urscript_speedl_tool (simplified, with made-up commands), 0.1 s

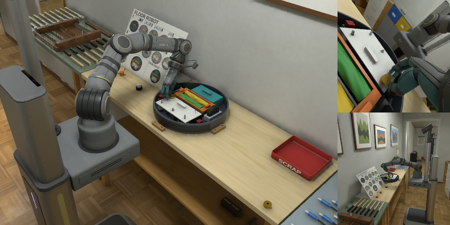R 8 849 1304, 0 100 0, -60 0 -80, 21, tips 7 28 101, 21 62 106, 5 60 105. Base. Camera 922, 0 59 81, 100 -1 0

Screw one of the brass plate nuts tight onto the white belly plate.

speedl(in_tool([0.001, -0.004, 0.002, 0.00, 0.00, 0.00]), a=5)
rq_move(89)
set_thumb([0.028, -0.040, 0.003])
set_index([0.000, 0.000, 0.000])
set_middle([0.000, 0.000, 0.000])
set_base([0.000, 0.000, 0.00])
